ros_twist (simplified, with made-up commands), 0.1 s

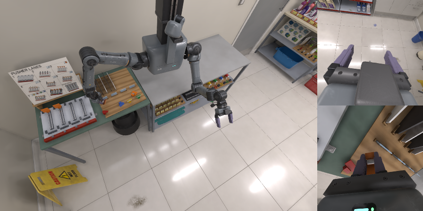R 45 -623 921, -15 17 -97, -85 49 21, 25. L 674 219 1147, 78 0 -62, 0 -100 0, 94. Base. Camera 867 -402 2075, -45 20 -87, 34 94 4

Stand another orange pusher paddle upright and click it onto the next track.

right_twist: {linear: {x: 0.003, y: -0.006, z: 0.008}, angular: {x: 0.58, y: -0.40, z: 0.13}}
right_gripper: {position: 0.000}
left_twist: {linear: {x: 0.000, y: 0.000, z: 0.000}, angular: {x: 0.00, y: 0.00, z: 0.00}}
left_gripper: {position: 0.094}
cmd_vel: {linear: {x: 0.000, y: 0.000}, angular: {z: 0.00}}
